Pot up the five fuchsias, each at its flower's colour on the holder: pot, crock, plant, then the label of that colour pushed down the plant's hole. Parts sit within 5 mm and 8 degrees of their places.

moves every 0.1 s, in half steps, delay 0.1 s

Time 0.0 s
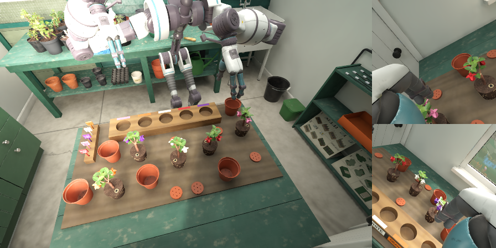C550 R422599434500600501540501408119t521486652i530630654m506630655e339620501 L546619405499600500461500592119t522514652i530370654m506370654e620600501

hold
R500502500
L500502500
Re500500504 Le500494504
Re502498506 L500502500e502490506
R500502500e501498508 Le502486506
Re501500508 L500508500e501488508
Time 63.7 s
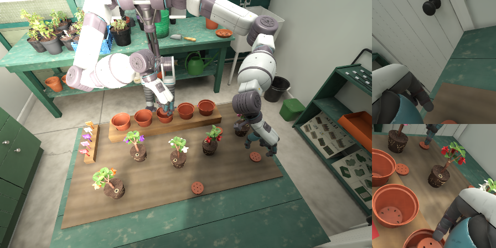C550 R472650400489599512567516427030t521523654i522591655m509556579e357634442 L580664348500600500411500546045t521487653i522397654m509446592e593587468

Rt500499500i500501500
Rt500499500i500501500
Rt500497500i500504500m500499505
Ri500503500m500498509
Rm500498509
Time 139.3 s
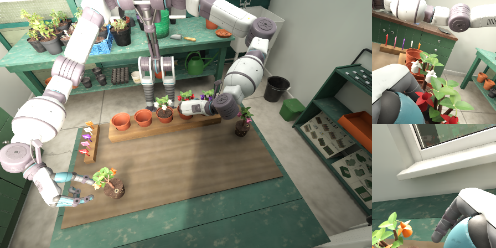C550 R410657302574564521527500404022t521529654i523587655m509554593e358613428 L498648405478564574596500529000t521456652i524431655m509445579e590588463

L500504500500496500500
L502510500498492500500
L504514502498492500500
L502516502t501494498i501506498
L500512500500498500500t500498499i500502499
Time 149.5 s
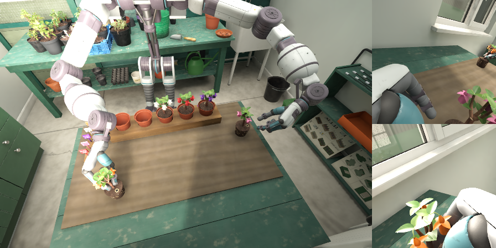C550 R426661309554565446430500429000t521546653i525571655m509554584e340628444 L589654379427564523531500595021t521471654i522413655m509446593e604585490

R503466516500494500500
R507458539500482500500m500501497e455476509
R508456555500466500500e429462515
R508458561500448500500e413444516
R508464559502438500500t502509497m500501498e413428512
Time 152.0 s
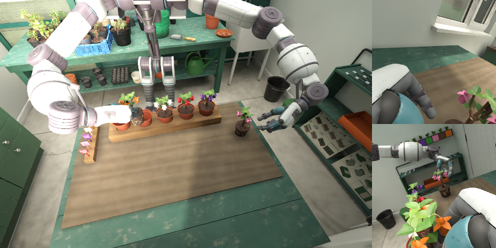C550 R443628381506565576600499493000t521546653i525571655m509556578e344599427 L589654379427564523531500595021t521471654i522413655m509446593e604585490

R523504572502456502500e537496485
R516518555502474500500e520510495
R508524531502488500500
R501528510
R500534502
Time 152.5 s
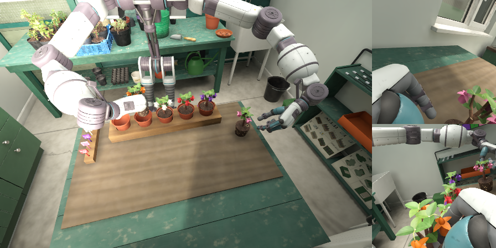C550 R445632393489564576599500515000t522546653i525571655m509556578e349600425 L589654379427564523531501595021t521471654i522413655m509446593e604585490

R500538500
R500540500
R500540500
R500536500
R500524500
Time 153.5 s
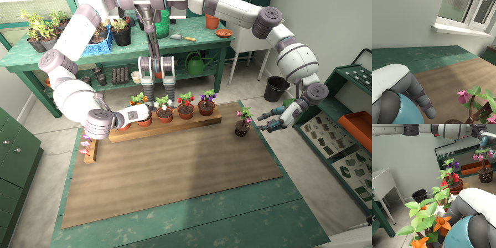C550 R445644393488565575599500515000t522546653i525571655m509556578e351606427 L589654379427564523531500595021t521471654i522413655m509446593e604585490

R496520502500510500500
R496528502500510502500
R496532502498508502500
R498530500
R498522500500502500500t501507498i501493498
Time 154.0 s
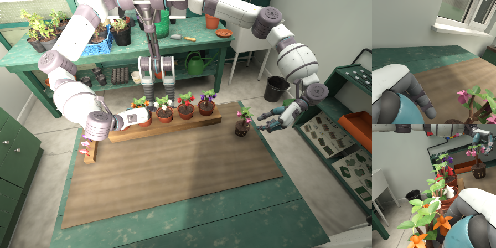C550 R445650393493565576600501509000t523545653i525571655m509556578e348607428 L589654379427564523531500595021t521471654i522413655m509446593e604585490

R502510500t500502499i500498499
R500504500t500499500i500501500
hold
Rt501499500i500501500
Ri500501500
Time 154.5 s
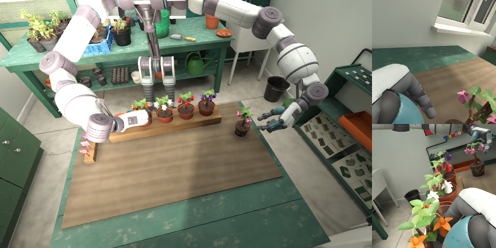C550 R445652393493565576600501509000t523543653i524573655m509556578e348609429 L589654379427564523531500595021t521471654i522413655m509446593e604585490

Rt501497500i500503500
Rt499495500i499505500m500499503
Rm500500505
Rm500497507
Rm500499508
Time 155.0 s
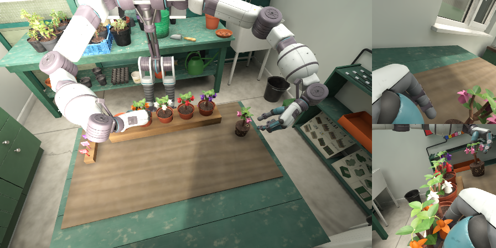C550 R445652393493565576600501509007t522539653i524578655m509554583e348609429 L589654379427564523531500595021t521471654i522413655m509446593e604585490

Rt499499500m500500506
Rm500501505
Rm500501504
hold
Rm500500502
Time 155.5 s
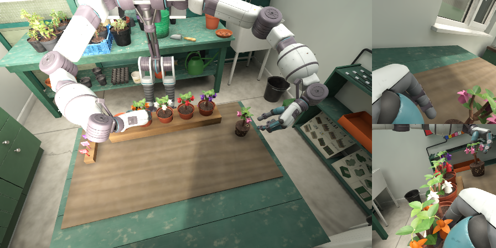C550 R445652393493565576600501509008t522538653i523578655m509554592e348609429 L589654379427564523531500595021t521471654i522413655m509446593e604585490

hold
R500500498m500500501
R503496488
R504492476
R505488460
R506484446
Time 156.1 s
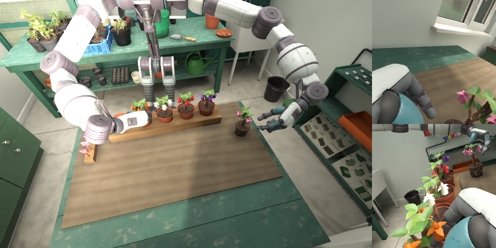C550 R445651390493565576600501509008t522538653i523578655m509554593e350608428 L589654379427564523531500595021t521471654i522413655m509446593e604585490

R507472430e556466468
R508462420e569454463
R507452422e573450465
R509450432e570452471
R505458452e554462480
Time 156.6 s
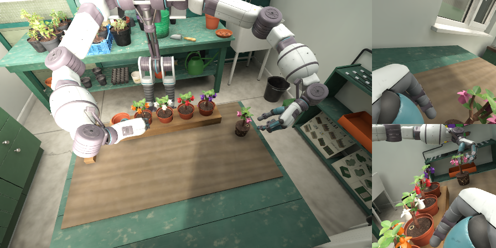C550 R447641370494565576600500508008t522538653i523578655m509554593e369597419 L589654379427564523531500595021t521471654i522413655m509446593e604585490

R502472472e535474488
R499486488
hold
R500502500
hold
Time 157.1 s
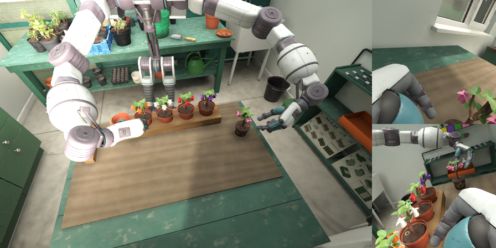C550 R447637366493565576600501509008t522538653i523578655m509554593e374594417 L589654379427564523531500595021t521471654i522413655m509446593e604585490

hold
R496500498 L496500498 B499501501
R490500497 L492500493 B498503501
R486500495 L487500489 B497505502
R482498493500502500500 L483498487 B496506502
R479500489 L479500485500502500500 B495508503
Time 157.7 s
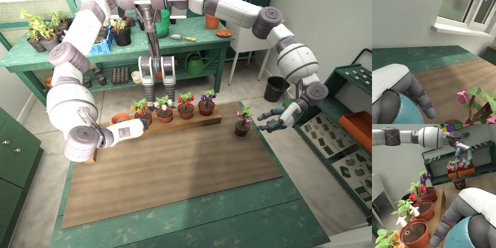C550 R447637366493565576600501509008t522538653i523578655m509554593e375593418 L589654379427564523530500595021t521471654i522413655m509446593e605585490

R471500488 L473500480 B494510504
R469500486500502500500 L470500476 B493511504
R467498486 L466500474500502500500 B492512505
R463498485 L462500473 B492513505
R461500483500502500500 L462498473500502500500 B491513505
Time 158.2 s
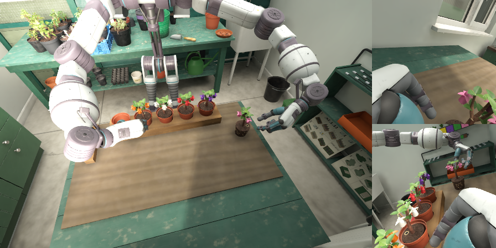C550 R447637366493565576600501508008t522538653i523578655m509554593e382592420 L589654379427564524531500595021t521471654i522413655m509446593e610587492

R461500481 L462500471500502500500 B491513505
R459502483500502500500 L460500471 B491514505
R459500483 L462500471500502500500 B491514505
R463502483 L464502473500502500500 B492513505
R467500486500502500500 L466502476e491500479 B492512505
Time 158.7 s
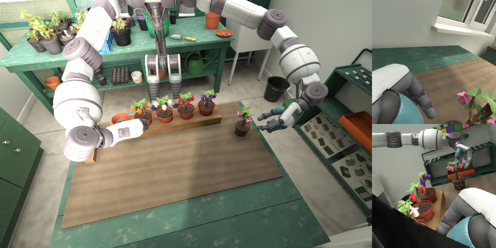C550 R447637366494565576600500508008t522538653i523578655m509554593e389591423 L589654379427564524531500595021t521471654i522413655m509446593e614589494

R469500486 L469498478 B493511505
R469500488 L471498480498502500500 B494509504
R477500490 L475500484 B495508503
R481500491500500502500 L481500485 B496506502
R486500493 L487500489 B497505502
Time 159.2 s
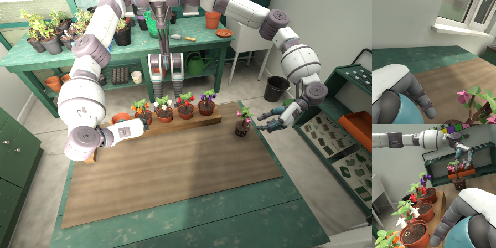C550 R447637366493565576600500509008t522538653i523578655m509554593e400588425 L589654379427564523531501595021t521471654i522413655m509446593e618590496

R490500495 L492500493
R496502498500500500500
R498500500
hold
hold
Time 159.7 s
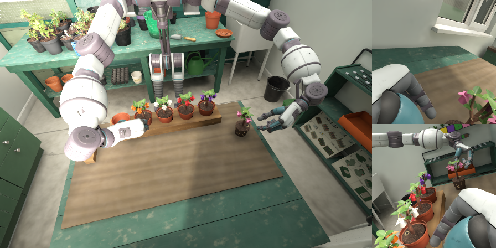C550 R447637365493565576600501509008t522538653i523578655m509554593e401588425 L589654379427564523530501595021t521471654i522413655m509446593e619590496

R502500500
hold
hold
hold
hold
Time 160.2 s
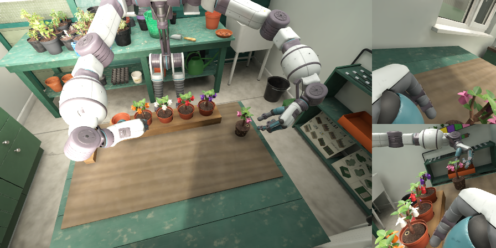C550 R447637365493565576600501509008t522538653i523578655m509554593e401588425 L589654379427564523530501595021t521471654i522413655m509446593e619590496

B500501500
B498506502
B494514504
B491522506
B489528507
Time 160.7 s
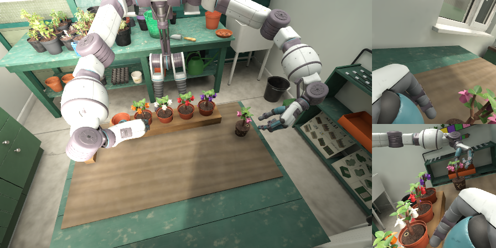C550 R449637366493565576600500509008t522538653i523578655m509554593e404588426 L591654380427565523530500595021t521471654i522413655m509446593e621590498

B488530508
B487530508
B489526507
B492519505
B496510503
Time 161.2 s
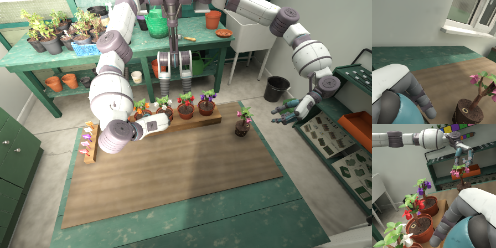C550 R472637374490565575599501512008t522538653i523578655m509554593e424588432 L613654392426564520527501596021t521471654i522413655m509446593e639590510

hold
hold
hold
hold
hold
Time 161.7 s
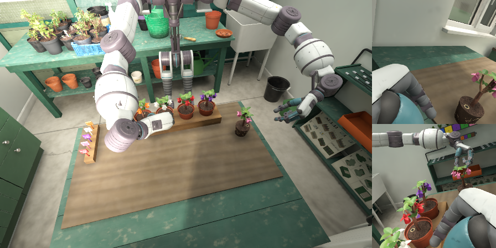C550 R472637374490565576599500512008t522538653i523578655m509554593e425588432 L614654393426564520527501596021t521471654i522413655m509446593e640590511

hold
hold
hold
hold
R514492503500502500500t500497500i500503500
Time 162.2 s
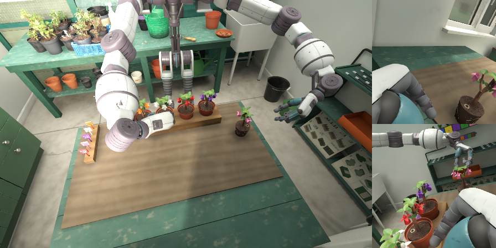C550 R473637374490565576599501513008t522538653i523578655m509554593e425588432 L615654393426564520527501596021t521471654i522413655m509446593e640590511

R532482508500506500500t500494500i499506500
R551470516500518500500t500492500i499509500
R565464521500532500500
R569462523500548498500t500496500e378536528
R567462523500560498500e367536537
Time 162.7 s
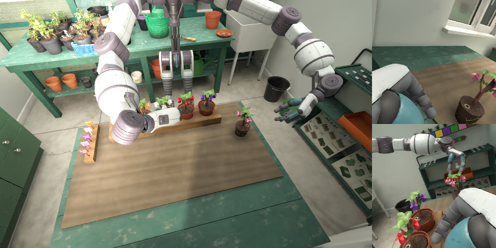C550 R486631378501565576600502497020t521530653i523587655m509554593e408593435 L615654393426564520527501596021t521471654i522413655m509446593e640590511

R564462524500568498500e365536545
R568462527500572496500e372530549
R572466529500574496500
R574466531500574496500
R568474529500566496500e424482531
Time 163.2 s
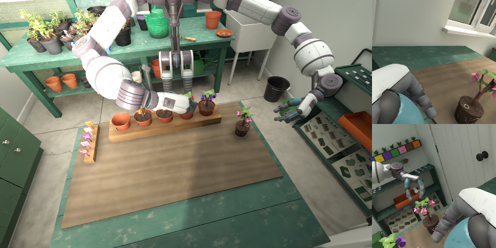C550 R506622383543566562581502441022t521529653i523587655m509554593e379598445 L615654393426564520527501596021t521471654i522413655m509446593e640590511

R558480524498556496500e443456514
R551482520498548496500e460442503
R547488521500544498500e476444496
R545492521500540498500e492466495
R543492519500536498500e504492494
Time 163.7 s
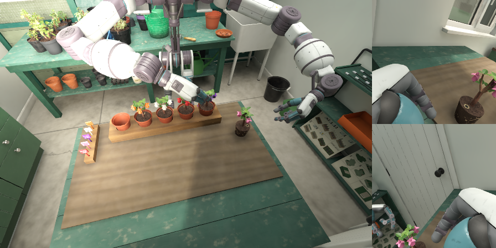C550 R520618388565565539550501413022t521529653i523587655m509554593e370587447 L615654393426564520527501596021t521471654i522413655m509446593e640590511

R543494519500534498500e516514495
R547496519500538500500
R553498522498544500500
R559502522498548500500
R568510525500554500500e597580487
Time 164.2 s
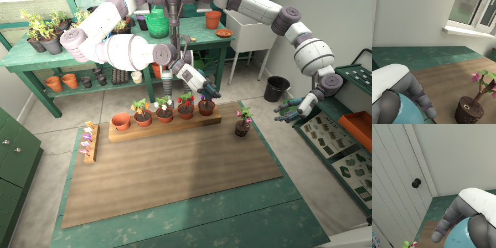C550 R532616392575565514518501402022t521529653i523587655m509554593e376593445 L615654393426564520527501596021t521471654i522413655m509446593e640590511

R580514530500564500500e632578481
R586530532500570500500e663580485
R584544532500574500500e683578495
R576558529500574502500e688568507
R566572529500574502500e685562523
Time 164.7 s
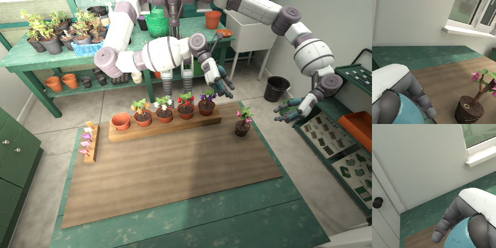C550 R553623398570564468457501410022t521529653i523587655m509554593e419616443 L615654393426564520527501596021t521471654i522413655m509446593e640590511

R554584524500572504500e676556538
R545592519500572504500e666540541
R533596516500564504500e639532546
R523600512500550502500e607534549
R514588507502532502500e567530543
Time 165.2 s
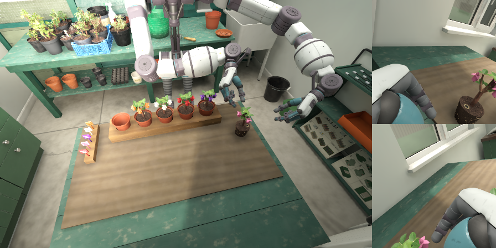C550 R563644401540564434414501449022t521529653i523587655m509554593e456628453 L615654393426564520527501596021t521471654i522413655m509446593e640590511

R504564502502516502500e534522528
R498536502e513514513
R498516502
hold
hold
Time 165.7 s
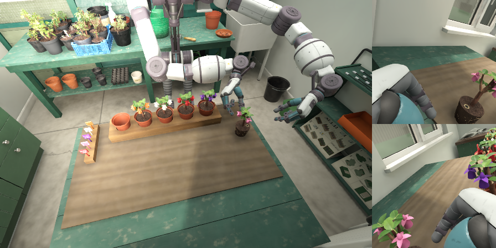C550 R564656402532564430409500459022t521529653i523587655m509554593e460631457 L614654393426564520527501596021t521471654i522413655m509446593e640590511

R500500498
R505504490
R509508479500502500500
R517512463
R521514451t500503500i500496500e524484498
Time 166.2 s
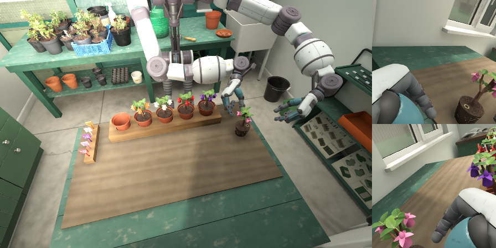C550 R565657399531564430409500459022t521529653i523587655m509554593e463630458 L615654393426564520527501596021t521471654i522413655m509446593e640590511

R524514449t500506500i500493500e526480498
R521514453t500506500e526482500
R516512465t500505500i501496500e520490501
R510508477t500503499i501495499m500500499
R505502488t500499500i500499500m500500501
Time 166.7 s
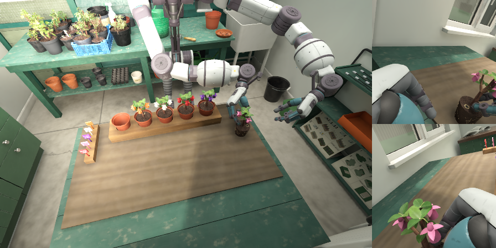C550 R570661387531564430409500459012t521535653i523581655m509554593e469627458 L615654393426564520527501596021t521471654i522413655m509446593e640590511

R502498496500500500500t500501500m500500501
Rm500500501
Rt500501500
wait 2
Rt500503500i501495500
Rt500505500i501494500
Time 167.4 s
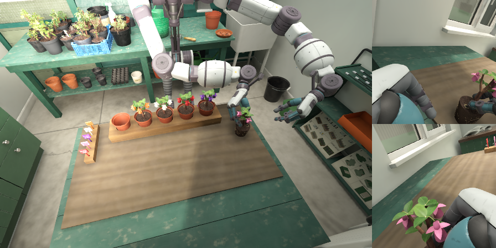C550 R571661386531564430409500459011t522536653i523580655m509554593e469626458 L615654393426564520527501596021t521471654i522413655m509446593e640590511

Ri501493500
Rt500504500i501494500
Rt500504500i501494500
Rt500504500i501493500
Rt500504500i500499499
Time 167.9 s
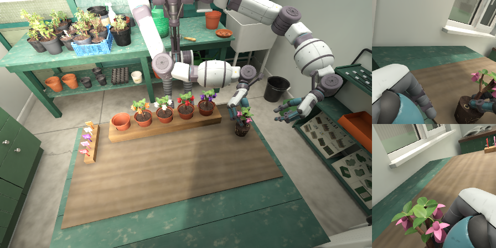C550 R571661386531564430409500459000t522542653i525571656m509554593e469626458 L615654393426564520527501596021t521471654i522413655m509446593e640590511

Rt500502499i500495498m500500499
Rt500506498i501493497m500500497
Rt501509497i502489496m500499496
Rm500499496
Ri502490497m500500496
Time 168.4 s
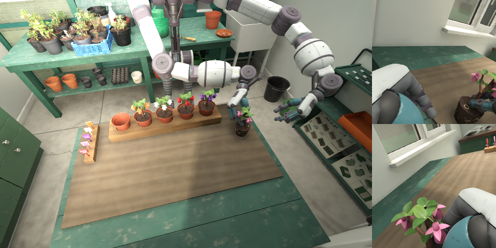C550 R571661386531564430409500459000t522543653i525569655m509554590e469626458 L615654393426564520527501596021t521471654i522413655m509446593e640590511

Ri501490497m500500496
Rm500500496
hold
R500494500m500500496
R500482500
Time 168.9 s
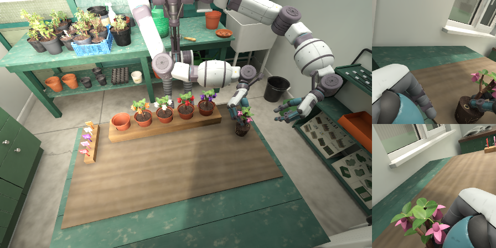C550 R571661386531564430409500459000t522543653i524569655m509554585e469626458 L615654393426564520527501596021t521471654i522413655m509446593e640590511

R498456500500498500500m500500496
R498428500e490474477
R494404498500494500500t501509497m500501498e481456463
R488390499500488500500e466432446
R480382497500482500500m500502498e448422438
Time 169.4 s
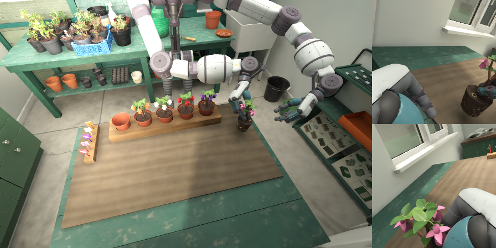C550 R570644386534564431410500456000t521543653i525568655m509554580e464618450 L615654393426564520527501596021t521471654i522413655m509446593e640590511

R474382498500478500500e434410433
R466386498502474500500e425436447
R458386497502470500500e415454460
R446390496500468500500e404460467
R438390496498468500500e394454469
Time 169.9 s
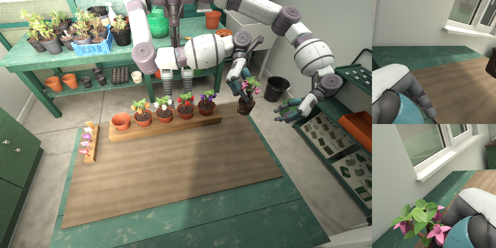C550 R562615386548565441422500437000t521543653i525568655m509556578e444601437 L615654393426564520527501596021t521471654i522413655m509446593e640590511

R426400497500468500500e385458476
R418410496500468500500e377462483
R408418496500468500500e368466493
R400428495500468500500e362472502
R394438497500468500500e355478516
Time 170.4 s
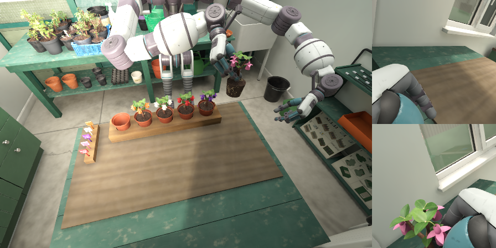C550 R542591386562565456443500418000t521543653i525568655m509556578e412592434 L615654393426564520527501596021t521471654i522413655m509446593e640590511

R388446496500468498500e350480528
R384456496500468498500e345482541
R380470496502468500500t503510497e346488552
R378476496502468500500e349488564
R378482494500468500500e355488574
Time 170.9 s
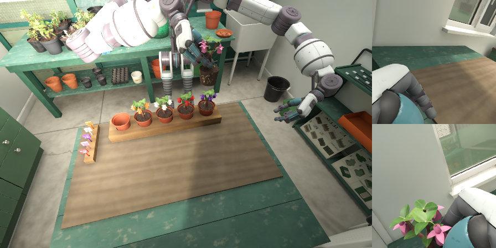C550 R514579387572565475468500405000t521543653i525568655m509556578e374587445 L615654393426564520527501596021t521471654i522413655m509446593e640590511

R376488493500468498500e362486583
R376498495502466498500e372484589
R376504495502466498500e386482590
R376504493500468498500e400480589
R376512491500468500500
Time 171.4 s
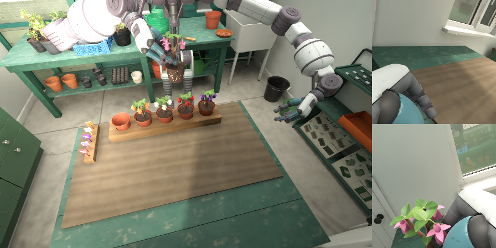C550 R482577387576565497497500400000t521543653i525568655m509556578e342583467 L615654393426564520526501596021t521471654i522413655m509446593e640590511

R378516492500468500500
R380520492502468498500
R382530492502470498500
R384538492500468500500
R388548494500468500500
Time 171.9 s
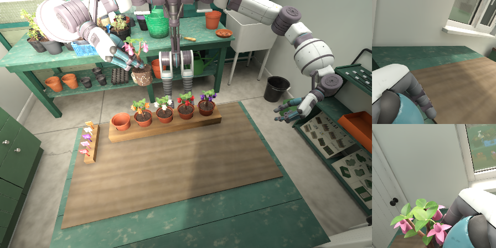C550 R452583387574565518524500403000t521543653i525568655m509556578e329583484 L615654393426564520527501596021t521471654i522413655m509446593e640590511

R394558495502468500500
R400570493502468500500
R410582494502468500500e504526504
R422594495502470500500e510528497
R438604494502474500500e515534493
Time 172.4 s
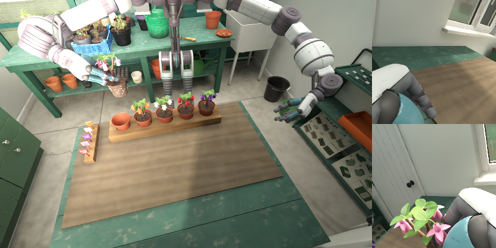C550 R426599387566565538550499414000t521543653i525568655m509556578e328589488 L615654393426564520527501596021t521471654i522413655m509446593e640590511

R452612495502480502500
R468614498502484502500
R480604499502490502500
R490584499
R496558502
